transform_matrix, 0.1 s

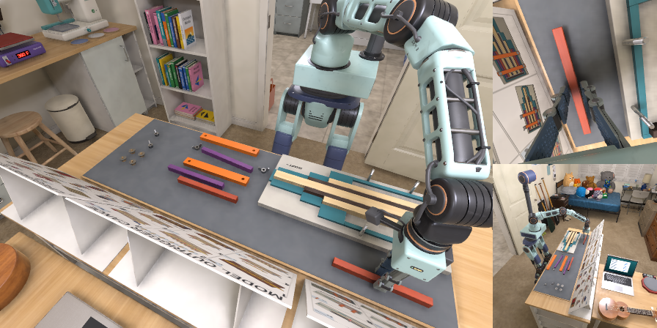R 637 292 46, 0 0 -100, -100 2 0, 23. Base. Camera 950 106 610, -64 -31 -71, -42 91 -1
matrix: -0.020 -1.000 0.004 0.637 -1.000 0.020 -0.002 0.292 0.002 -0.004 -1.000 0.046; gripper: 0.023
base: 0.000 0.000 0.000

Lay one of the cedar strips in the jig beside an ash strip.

matrix: -0.020 -1.000 0.005 0.637 -1.000 0.020 -0.002 0.292 0.002 -0.005 -1.000 0.046; gripper: 0.001
